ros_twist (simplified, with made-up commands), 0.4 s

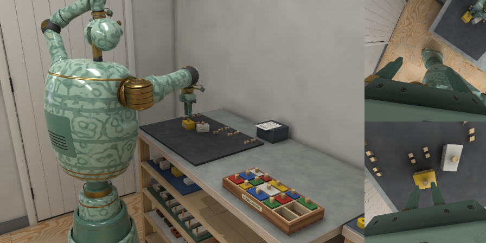R 596 -48 93, 1 -1 -100, -41 -91 1, 29. L 287 240 485, 10 0 -100, 0 -100 0, 110. Base. Camera -751 -1124 680, 72 60 -34, 64 -77 -1

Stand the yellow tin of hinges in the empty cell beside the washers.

right_twist: {linear: {x: 0.005, y: -0.004, z: -0.064}, angular: {x: 0.00, y: 0.00, z: -0.02}}
right_gripper: {position: 0.029}
left_twist: {linear: {x: 0.000, y: 0.000, z: 0.000}, angular: {x: 0.00, y: 0.00, z: 0.00}}
left_gripper: {position: 0.110}
cmd_vel: {linear: {x: 0.000, y: 0.000}, angular: {z: 0.000}}
